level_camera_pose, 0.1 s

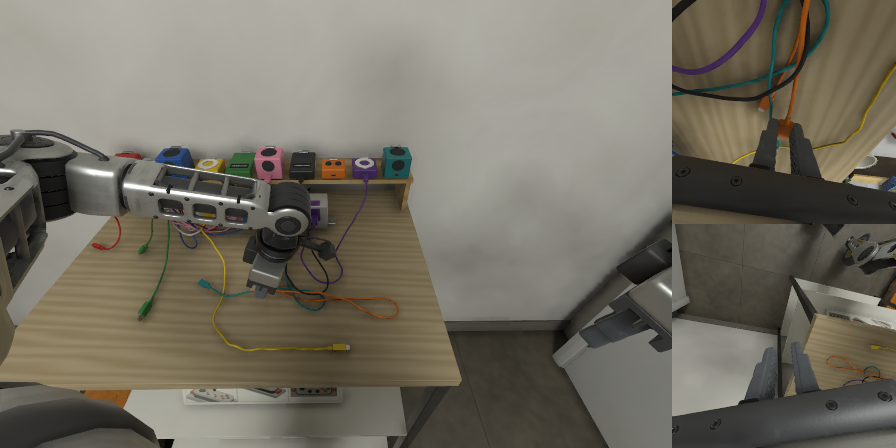R 300 310 165, -8 98 16, -90 0 -44, 19. L -138 459 332, -34 94 4, -13 0 -99, 15. Base. Head 25 42. Camera 504, 0 67 74, 100 0 0
R575577291492598516410500456019 L466615333466594504487500401015 B500500500 E500500

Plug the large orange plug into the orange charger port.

L460608340468594513460499408000
